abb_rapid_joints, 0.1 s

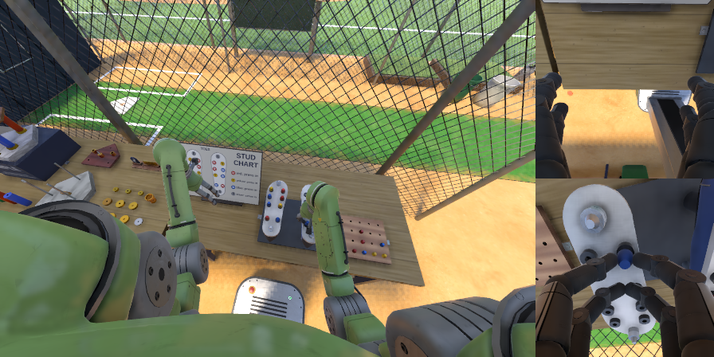R joints -18 -16 29 104 121 141 61, 413 -106 205, 13 -2 -99, 16 99 0, 14, tips 19 -14 147, 18 16 146, -18 7 146, -18 -6 146. L joints 26 -31 78 69 68 -157 132, 397 351 286, 0 0 -100, 0 -100 0, 126, tips 18 74 147, 18 -74 147, -18 -74 147, -18 74 147. Torso joints 822. Base. Camera 103 13 917, 56 10 -82, 18 -98 0
T_ROB_R: MoveAbsJ [-17.9,-16.3,28.8,104.2,121.3,141.4,60.6], vmax, fine, tool0;
T_ROB_R: g_MoveTo 13.7;
T_ROB_R: Set_thumb [18.5,-14.1,146.7];
T_ROB_R: Set_index [18.4,15.6,146.1];
T_ROB_R: Set_middle [-18.4,6.5,145.5];
T_ROB_R: Set_ring [-18.4,-6.3,145.7];
T_ROB_L: MoveAbsJ [25.9,-31.1,78.2,69.1,67.7,-157.0,131.9], vmax, fine, tool0;
T_ROB_L: g_MoveTo 126.1;
T_ROB_L: Set_thumb [18.4,74.0,146.6];
T_ROB_L: Set_index [18.4,-74.1,146.5];
T_ROB_L: Set_middle [-18.4,-74.1,146.5];
T_ROB_L: Set_ring [-18.4,74.1,146.5];
Set_torso [821.6];
Set_base [0.0,0.0,0.0];

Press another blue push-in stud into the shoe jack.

T_ROB_R: MoveAbsJ [-18.0,-15.9,27.3,104.3,122.7,139.4,62.2], vmax, fine, tool0;
T_ROB_R: g_MoveTo 0.0;
T_ROB_R: Set_thumb [18.5,-10.5,145.5];
T_ROB_R: Set_index [20.4,9.6,144.2];
T_ROB_R: Set_middle [-18.4,3.0,143.9];
T_ROB_R: Set_ring [-18.4,-2.4,144.0];
Set_base [-0.1,-0.1,0.0];
